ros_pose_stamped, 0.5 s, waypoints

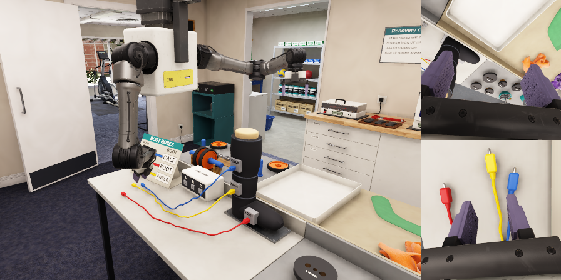R -156 -60 881, -45 5 -89, 11 99 0, 42. L 509 371 1334, 8 -5 -100, 97 24 7, 94. Base. Camera 889 -985 1517, -52 80 -30, 84 54 0
right_pose: {position: {x: -0.1561, y: -0.0604, z: 0.8813}, orientation: {x: -0.056, y: -0.971, z: -0.011, w: 0.231}}
right_gripper: {position: 0.0416}
left_pose: {position: {x: 0.5085, y: 0.3708, z: 1.3344}, orientation: {x: 0.616, y: 0.787, z: 0.005, w: 0.047}}
left_gripper: {position: 0.0940}
base: {forward: 0.0000, left: 0.0000, turn_left: 0.000}

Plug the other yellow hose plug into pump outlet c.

right_pose: {position: {x: -0.2039, y: -0.0500, z: 0.8402}, orientation: {x: -0.055, y: -0.971, z: -0.011, w: 0.231}}
right_gripper: {position: 0.0306}
left_pose: {position: {x: 0.5087, y: 0.3707, z: 1.3344}, orientation: {x: 0.616, y: 0.787, z: 0.005, w: 0.047}}
base: {forward: 0.0000, left: 0.0001, turn_left: 0.000}
